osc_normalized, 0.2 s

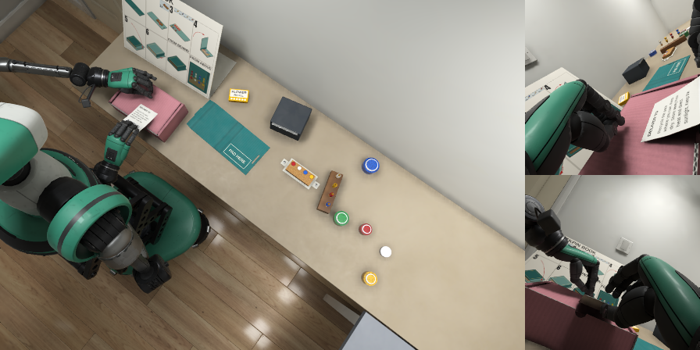R 306 32 120, 84 27 -48, 50 -1 87, 17, tips 15 31 125, 21 63 125, 4 62 125, -13 63 121, -27 65 109. L 451 67 96, 31 -51 -80, -47 65 -60, 0, tips 14 -48 117, 24 -47 125, 4 -48 124, -13 -50 121, -28 -86 109. Base. Camera 243 -583 1162, 18 13 -97, 58 -81 0

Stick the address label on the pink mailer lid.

[0.000, 0.000, 0.000, 0.000, 0.000, 0.000, 0.66, 0.000, 0.000, 0.000, 0.000, 0.000, 0.000, 0.000, 0.000, 0.000, 0.000, 0.000, 0.000, 0.000, 0.000, 0.000, -0.080, 0.001, -0.037, -0.002, -0.071, 0.000, 1.00, 0.000, 0.000, 0.000, 0.003, -0.008, 0.001, 0.000, 0.000, 0.000, 0.000, 0.000, 0.000, 0.000, 0.000, 0.000, 0.000, 0.000, 0.000]
